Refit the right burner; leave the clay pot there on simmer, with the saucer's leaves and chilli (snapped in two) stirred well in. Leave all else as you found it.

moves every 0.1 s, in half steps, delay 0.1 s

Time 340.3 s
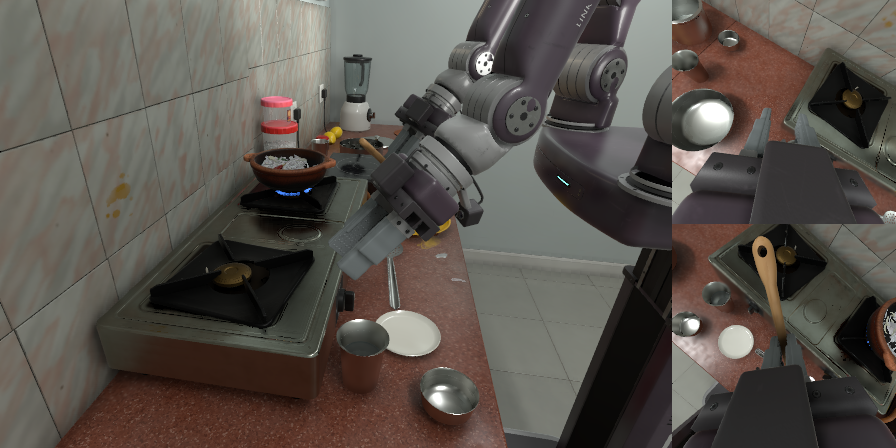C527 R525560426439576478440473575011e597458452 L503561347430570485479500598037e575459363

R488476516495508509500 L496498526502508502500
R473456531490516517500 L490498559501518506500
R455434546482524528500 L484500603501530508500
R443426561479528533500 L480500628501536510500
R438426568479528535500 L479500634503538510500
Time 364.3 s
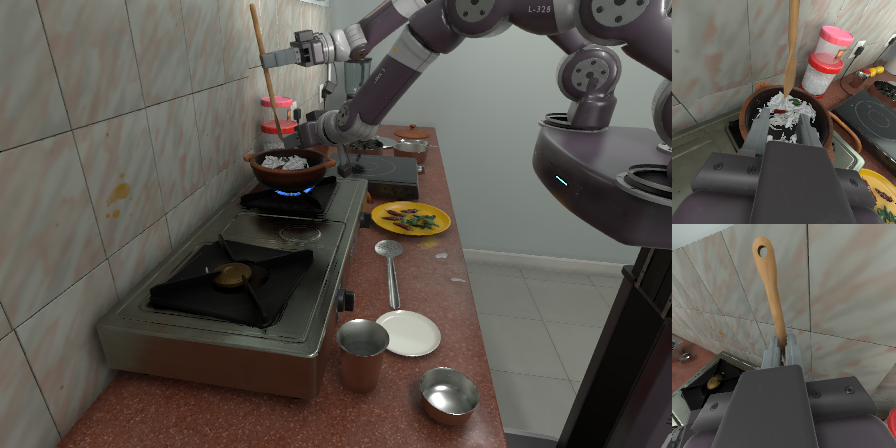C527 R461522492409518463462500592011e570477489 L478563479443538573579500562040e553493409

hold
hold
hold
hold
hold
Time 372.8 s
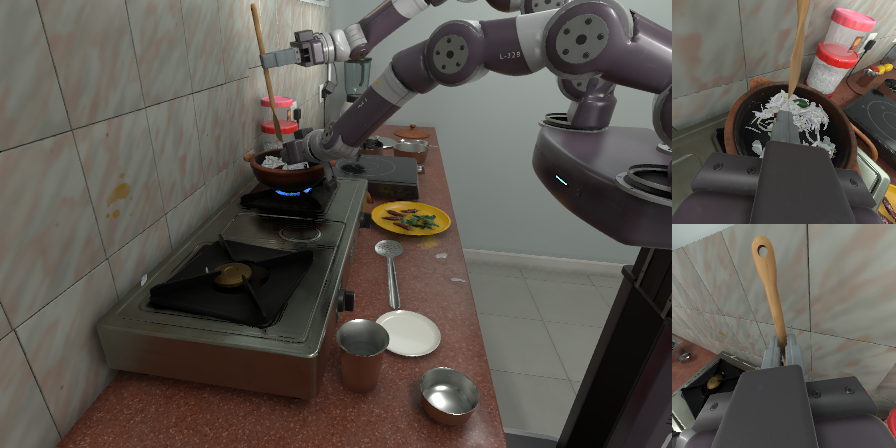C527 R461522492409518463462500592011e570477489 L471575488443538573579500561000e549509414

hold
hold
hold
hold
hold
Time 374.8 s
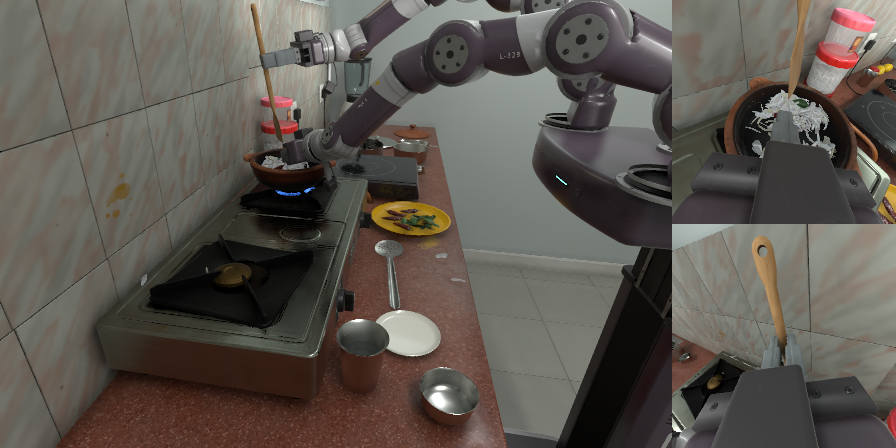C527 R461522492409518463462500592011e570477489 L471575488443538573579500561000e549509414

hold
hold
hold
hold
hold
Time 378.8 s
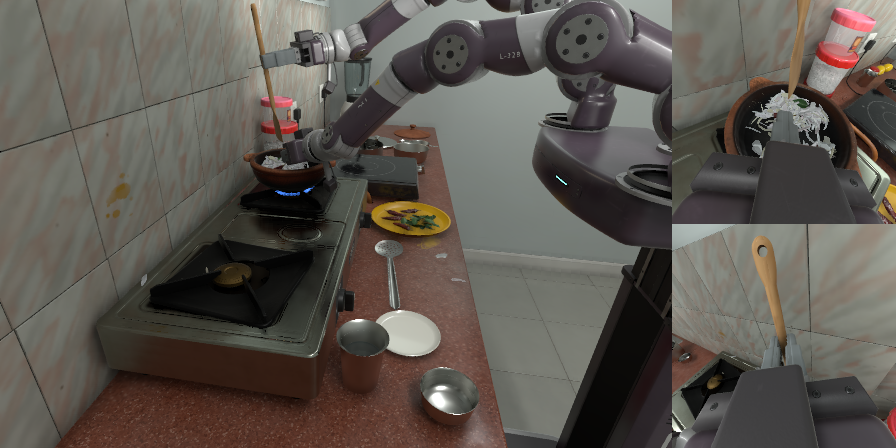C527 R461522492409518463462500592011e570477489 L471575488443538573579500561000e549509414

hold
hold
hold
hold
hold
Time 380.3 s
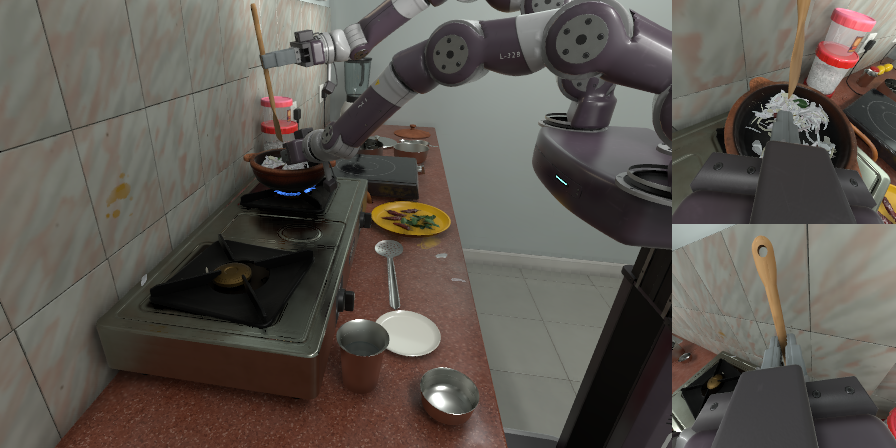C527 R461522492409518463462500592011e570477489 L471575488443538573579500561000e549509414

hold
hold
hold
hold
hold
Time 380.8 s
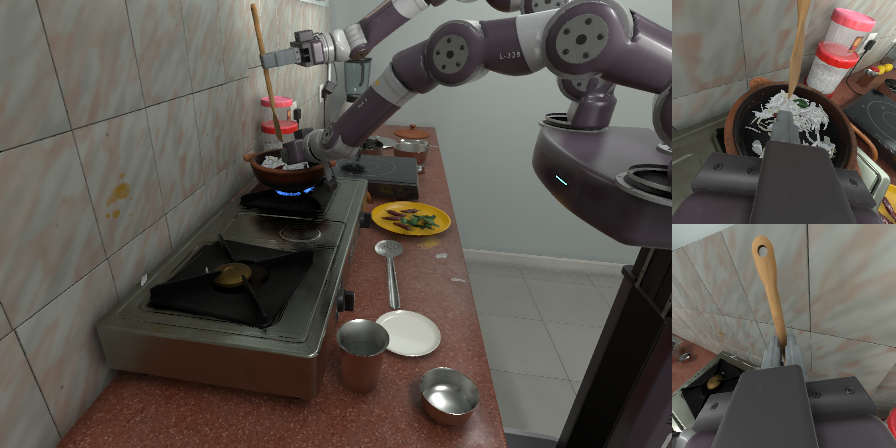C527 R461522492409518463462500592011e570477489 L471575488443538573579500561000e549509414

hold
hold
hold
hold
hold
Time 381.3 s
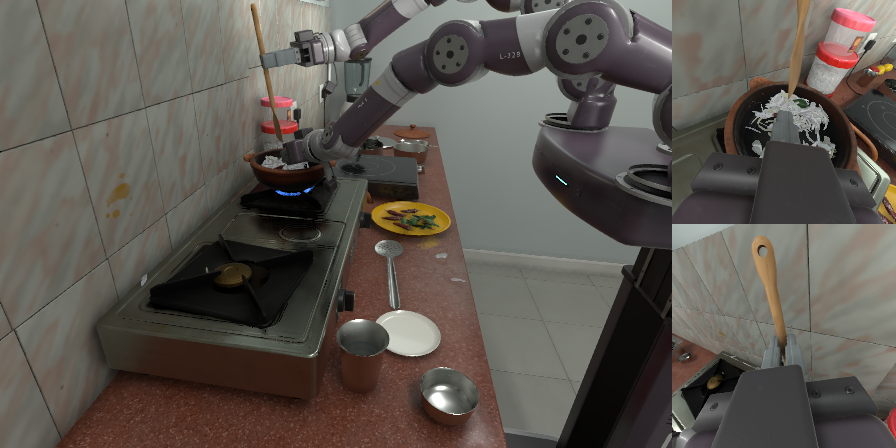C527 R461522492409518463462500592011e570477489 L471575488443538573579500561000e549509414

hold
hold
hold
hold
hold
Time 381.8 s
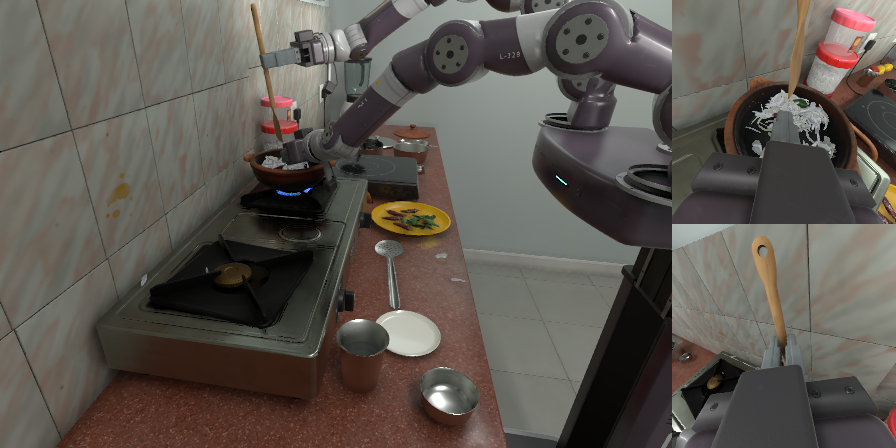C527 R461522492409518463462500592011e570477489 L471575488443538573579500561000e549509414

hold
hold
hold
hold
hold
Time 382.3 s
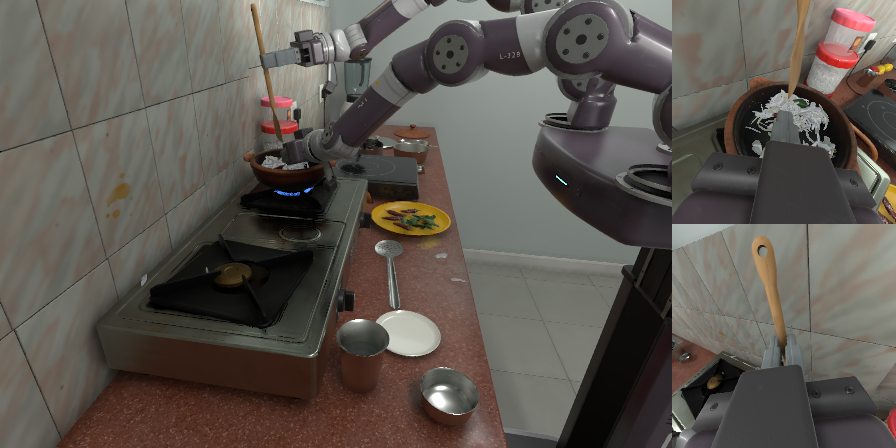C527 R461522492409518463462500592011e570477489 L471575488443537573579500561000e549509414

hold
hold
hold
hold
hold
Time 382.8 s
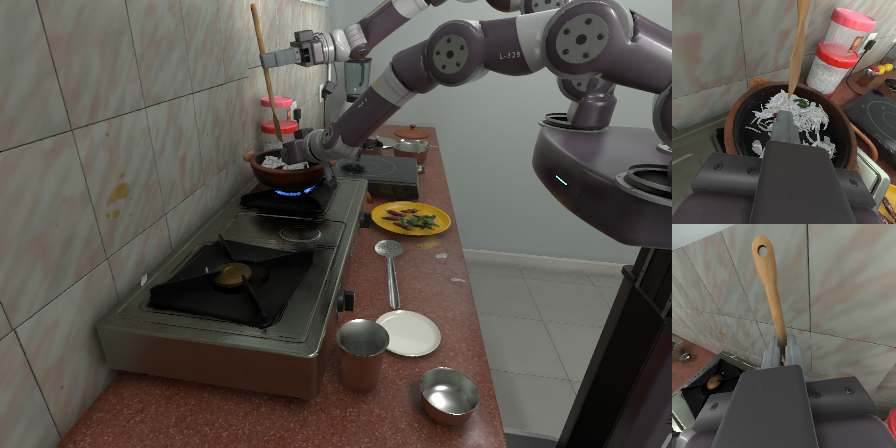C527 R461522492409518463462500592011e570477489 L471575488443538573579500561000e549509414

hold
hold
hold
hold
hold
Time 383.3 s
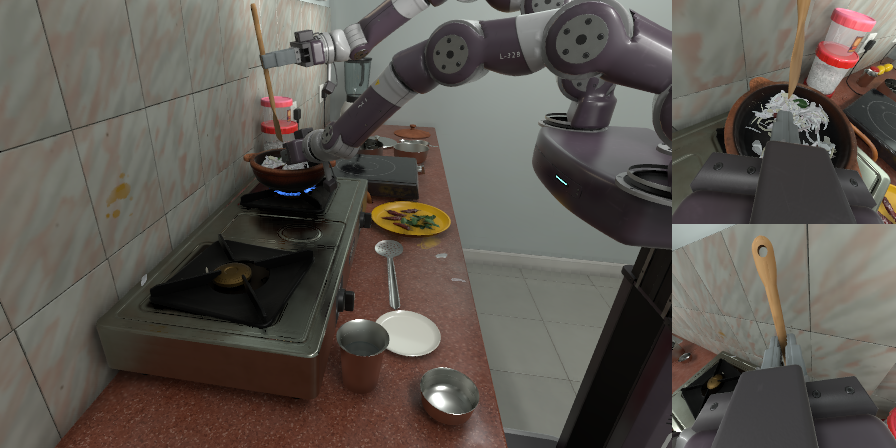C527 R461522492409518463462500592011e570477489 L471575488443538573579500561000e549509414

hold
hold
hold
hold
hold
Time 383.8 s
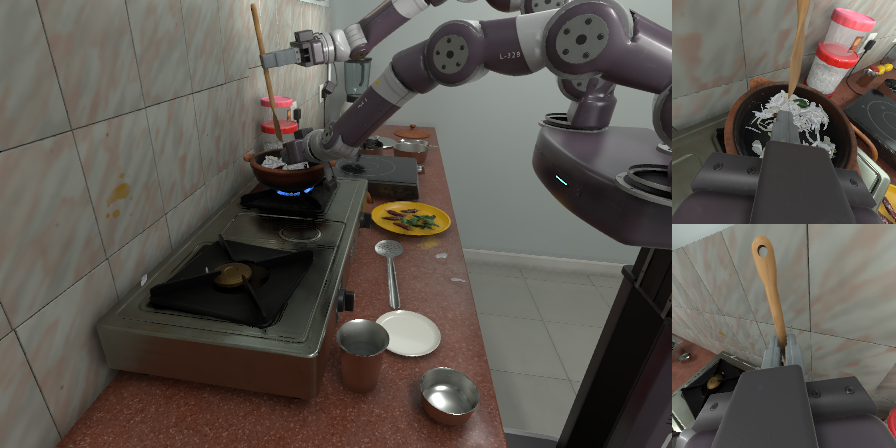C527 R461522492409518463462500592011e570477489 L471575488443538573579500561000e549509414

L517474478500500500530
L532454460
L537444455
L532454456
L524470443498496498500
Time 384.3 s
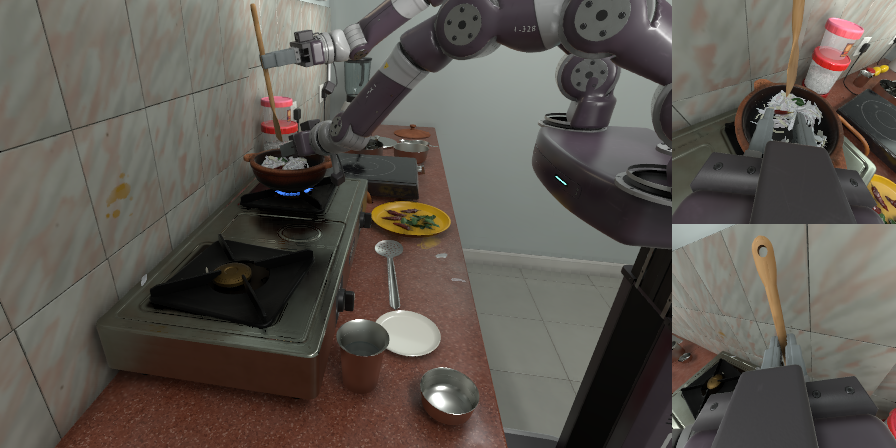C527 R460522493409518462462500592011e570477489 L475569483443537573579500562030e552498411

R505498495500502500500 L517488424497488494500
R524494473500510500500 L518496402495482493500
R547488450500518498500 L521496382495480491500
R566484431503524496500 L526494372495478491500
R576484422503526496500 L526494370493476491500
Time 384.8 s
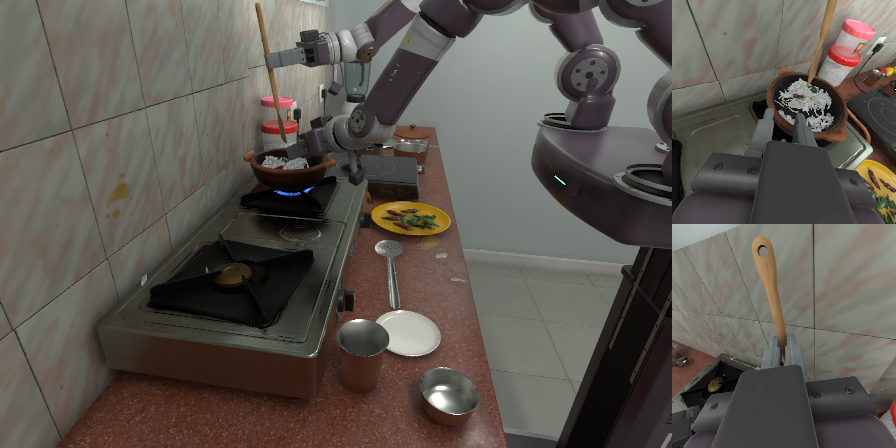C527 R463522490407517467467500594011e574471484 L481564463437542566572499569030e556484401

R578496420500524498500 L522496372493474491500
R573512423498522500500 L520498376493474489500
R569528427500520498500 L520500376493472489500
R571538427503516496500 L522498374495470491500
R573542425508506489500 L524496374495468491500
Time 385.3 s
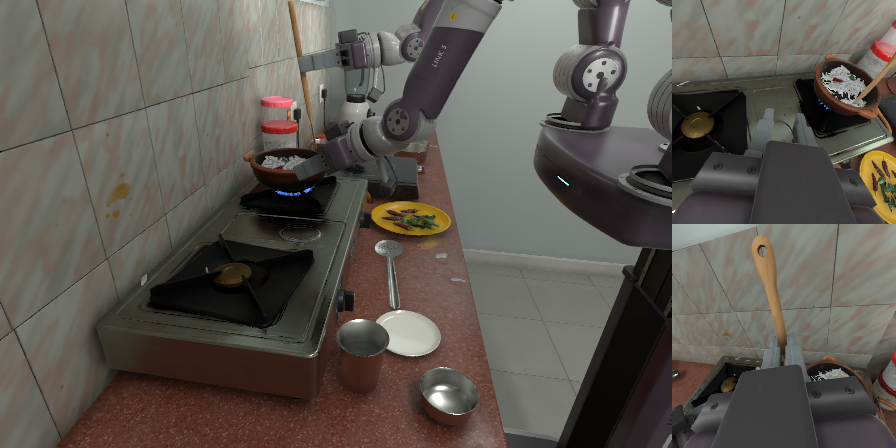C527 R484522469402519492491500600011e590461467 L488563426428551546553497585030e562473388

R575546424513496478500 L524496372495468489500
R576548422519484468500 L524496372495466489500
R574550422523474463500 L524496372495464489500
R573554423526468459500 L524496372495464489500
R575558426528466459500 L524496372495464489500
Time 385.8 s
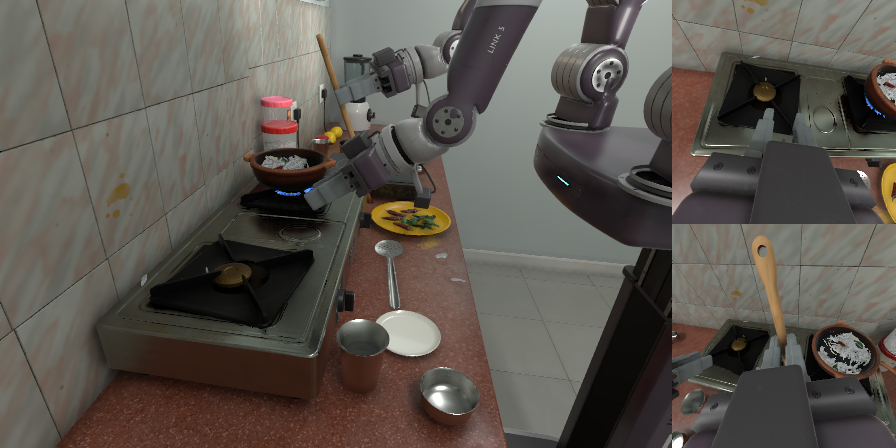C527 R502533451407537492487489599011e600456459 L493562395423559525529497596030e568465376

R573564427528466461500 L524496370495462489500
R570568431528464461500 L526496370495460489500
R570576435528462461500 L528496373495460489500
R567580439527460463500e464504469 L525494378497462490500e512492484
R567582441527460463500e475502478 L522494398497468492500e510490473
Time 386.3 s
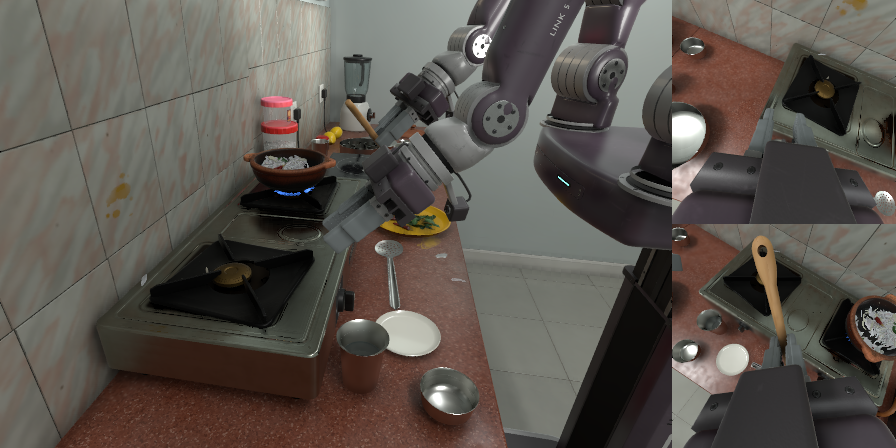C527 R522552430434573480449475582011e601455454 L501562358426567495492498600030e574461365

R565582442527460463500 L517494424499476494500
R565582442527458465500 L512498459499486496500
R567580443527456465500 L506496487
R569580443527456465500
R568578445525454467500
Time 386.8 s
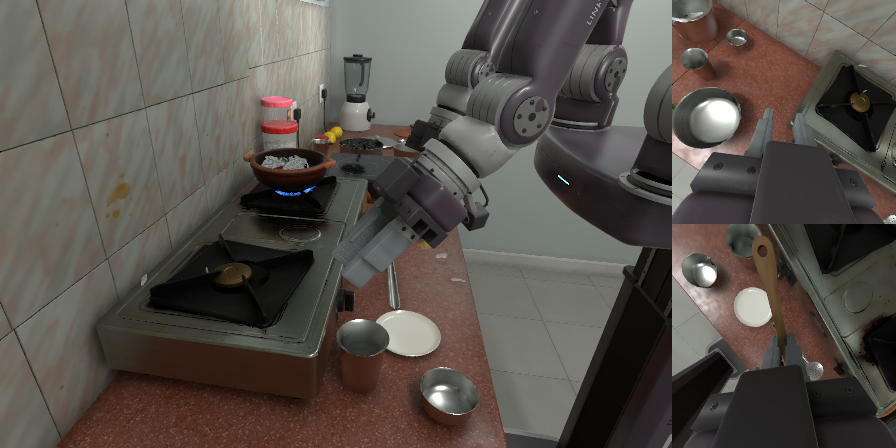C527 R538575416469594484416481550011e590462443 L504561342432571482475500597030e576459361

R566576449525454467500 L502498500
R564574450523456469500
R557574452515464480500
R551576455505474491500
R537588469500484498500
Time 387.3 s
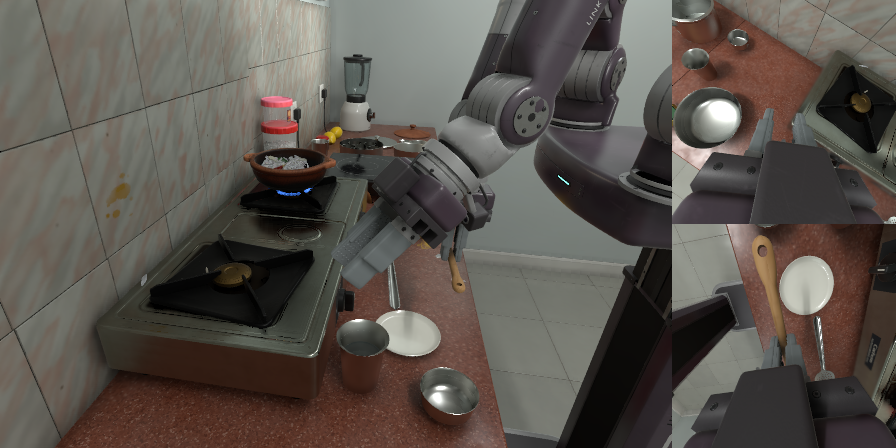C527 R554596402499600500401499511011e583477425 L504562341432571482475500597030e576459361

R521598483498492500500
R507598493498496502500
R502588498
R502566500
R502544500
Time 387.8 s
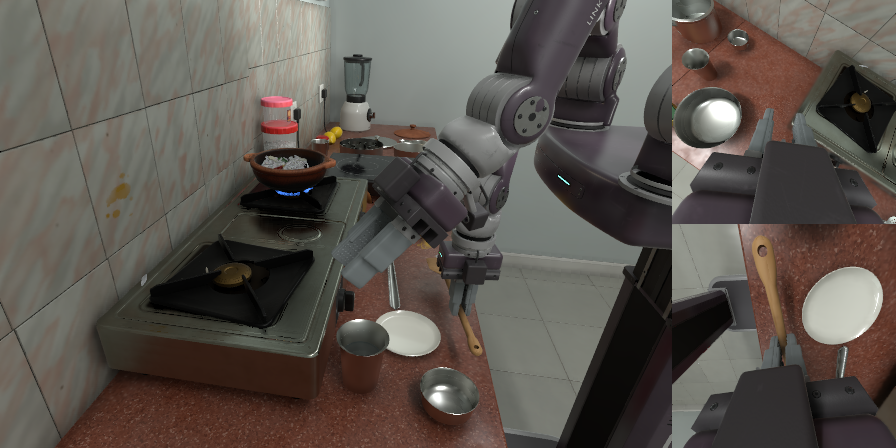C527 R559620397500600500400500503011e579498415 L504561342432571482475500597030e576459361

R502532502
R502528502
R502516502
R502504500500500500500
hold
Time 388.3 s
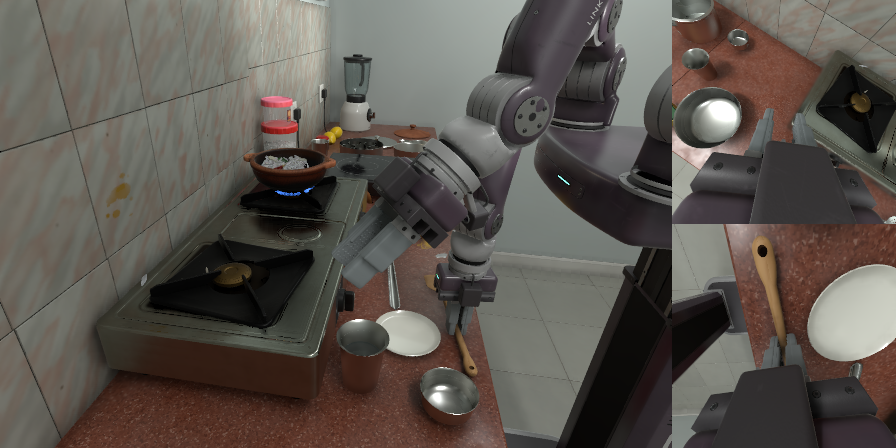C527 R559630397500600500400500503011e577506414 L504561342432571482475500597030e576459361

hold
hold
hold
R501500504
R501500506 L503496506
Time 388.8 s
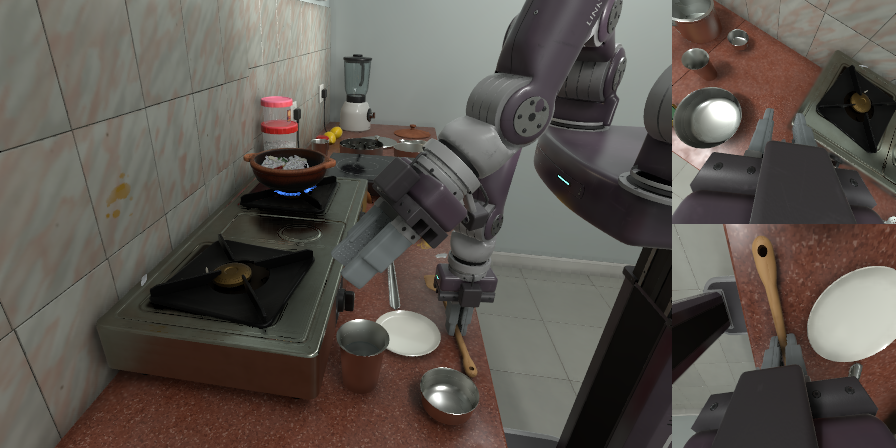C527 R559630397500600500400500503011e577506414 L504561342432571482475500597030e576459361

hold
hold
hold
hold
hold
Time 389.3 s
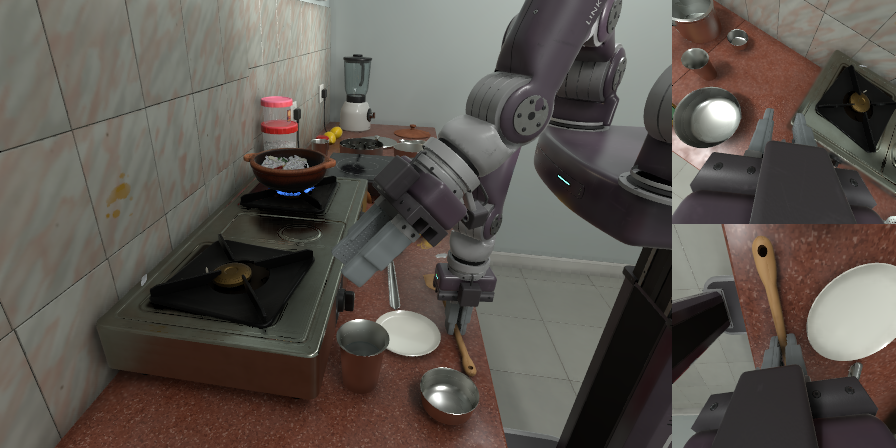C527 R559630397500600500400500503011e577506414 L504561342432571482475500597030e576459361

hold
hold
hold
hold
hold
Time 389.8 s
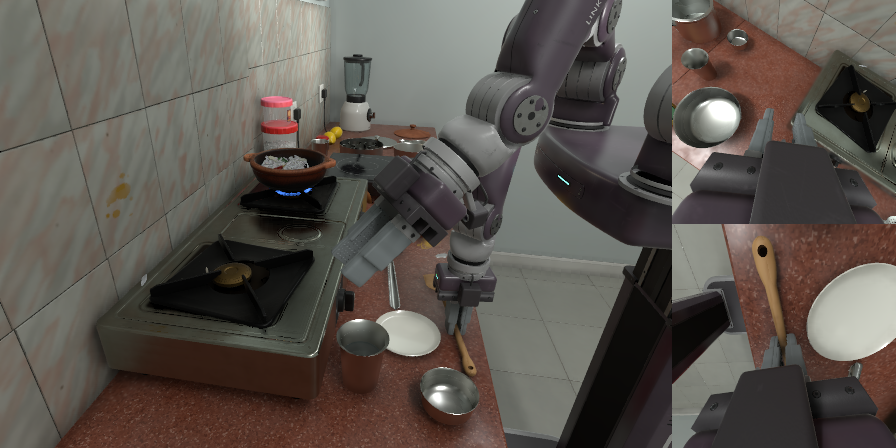C527 R559630397500600500400500503011e577506414 L504561342432571482475500597030e576459361

hold
hold
hold
hold
hold
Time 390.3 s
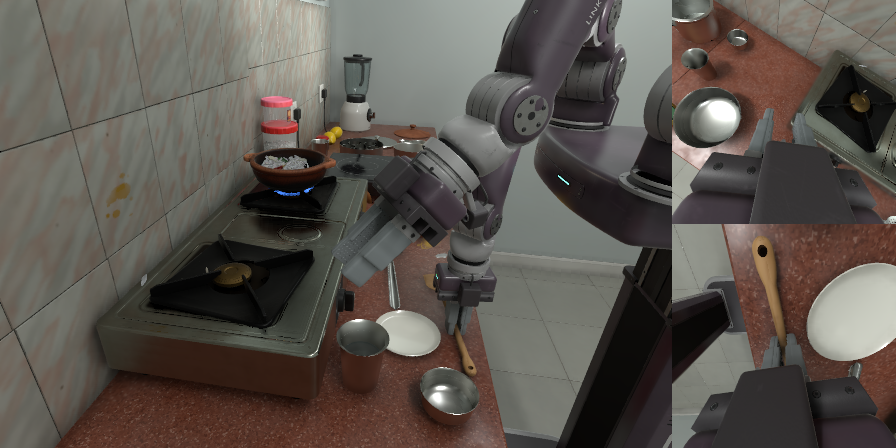C527 R559630397500600500400500503011e577506414 L504561342432571482475500597030e576459361

hold
hold
hold
hold
hold
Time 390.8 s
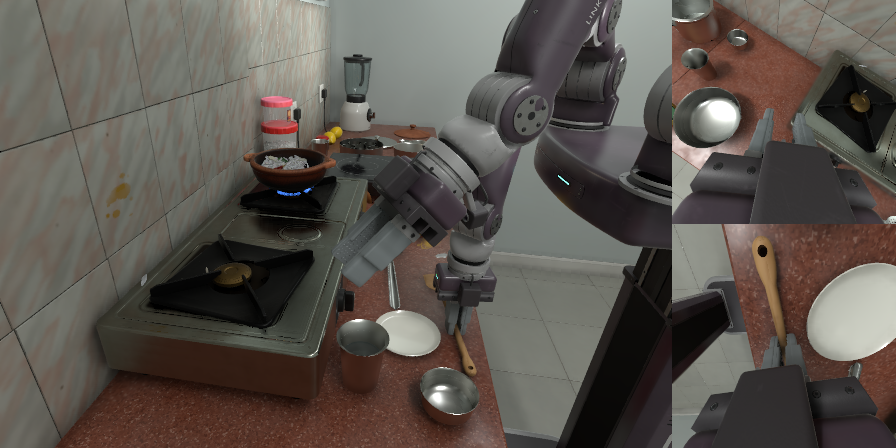C527 R559630397500600500400500503011e577506414 L504561342432571482475500597030e576459361

hold
hold
hold
hold
hold
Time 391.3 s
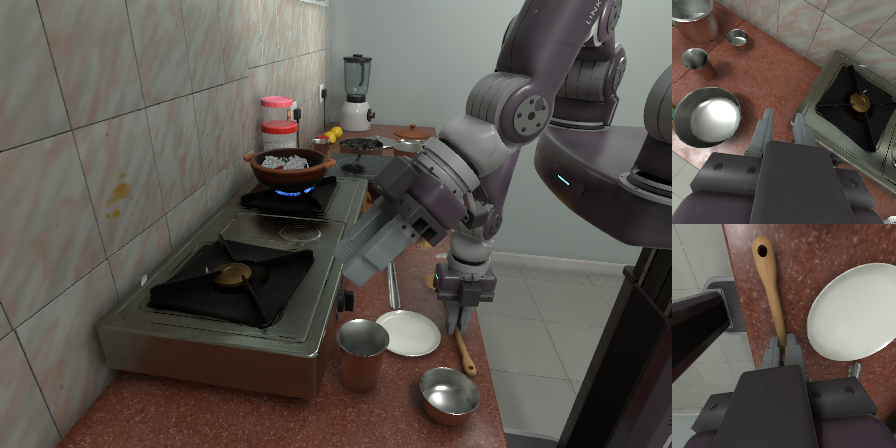C527 R559630397500600500400500503011e577506414 L504561342432571482475500597030e576459361

hold
hold
hold
hold
hold
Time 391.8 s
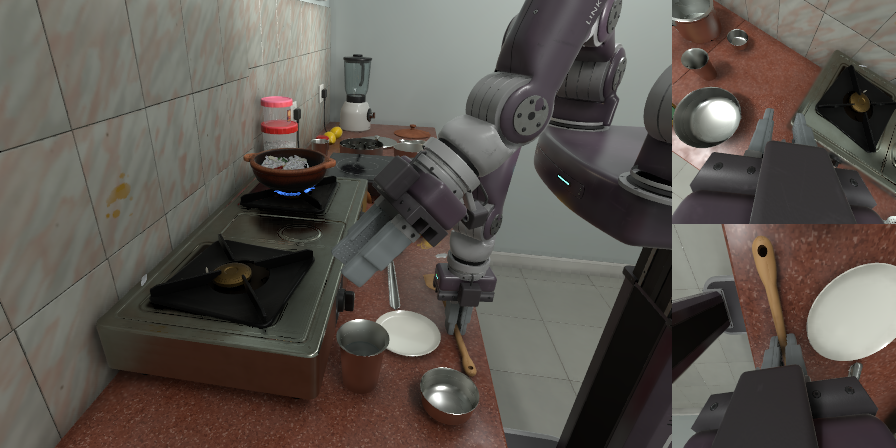C527 R559630397500600500400500503011e577506414 L504561342432571482475500597030e576459361

hold
hold
hold
hold
hold
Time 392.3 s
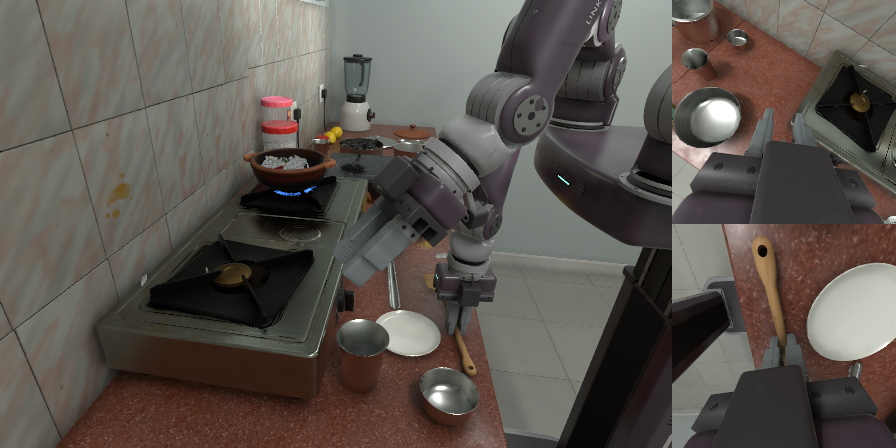C527 R559630397500600500400500503011e577506414 L504561342432571482475500597030e576459361

hold
hold
hold
hold
hold
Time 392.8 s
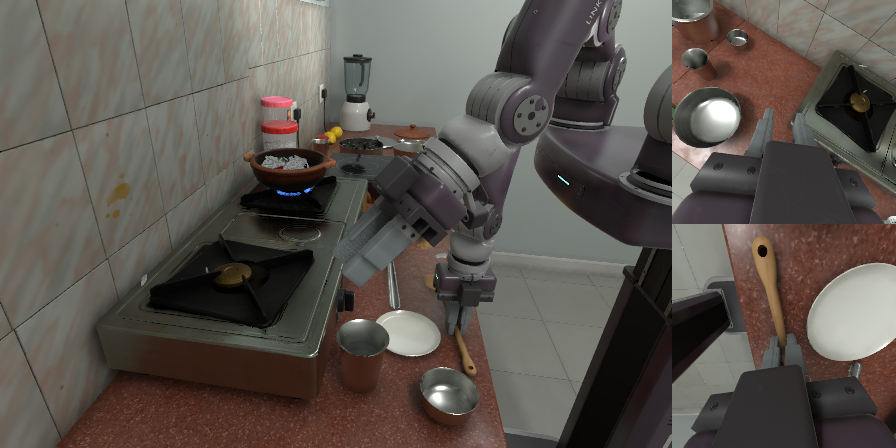C527 R559630397500600500400500503011e577506414 L504561342432571482475500597030e576459361

hold
hold
hold
hold
hold
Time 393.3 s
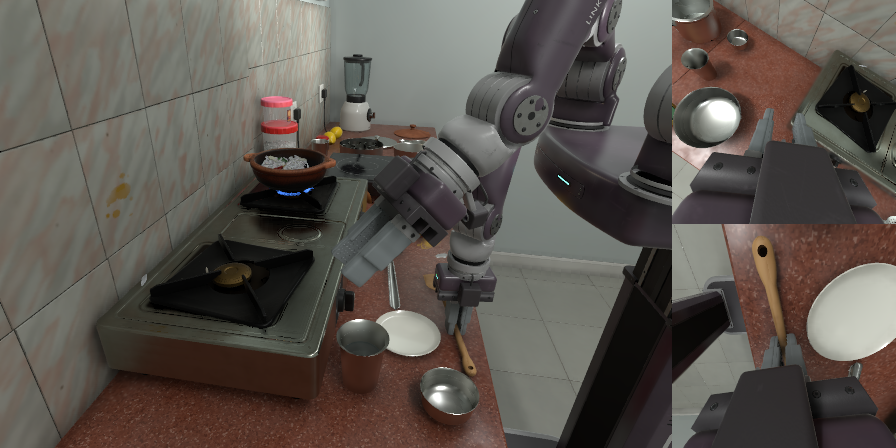C527 R559630397500600500400500503011e577506414 L504561342432571482475500597030e576459361

hold
hold
hold
hold
hold
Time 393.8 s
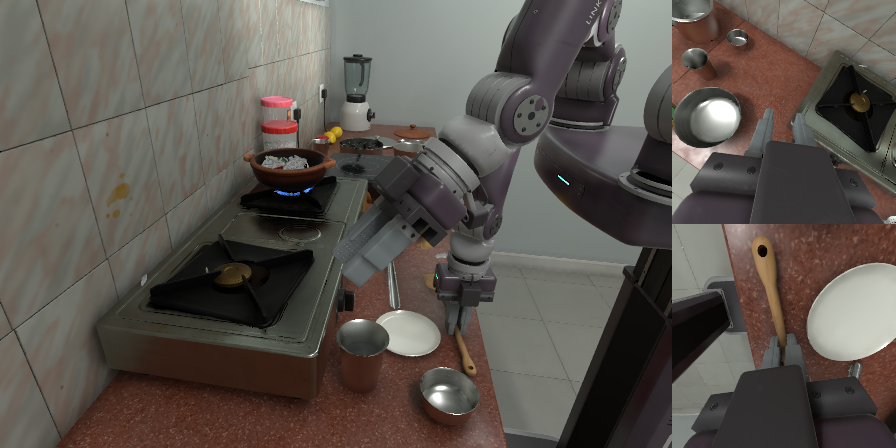C527 R559630397500600500400500503011e577506414 L504561342432571482475500597030e576459361

hold
hold
hold
hold
hold
